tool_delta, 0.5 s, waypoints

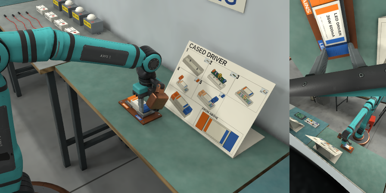R 18 776 1026, 0 100 0, 81 0 59, 45. Camera 823, 1 58 82, 100 -1 0

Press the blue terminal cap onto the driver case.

R501500512500500500490
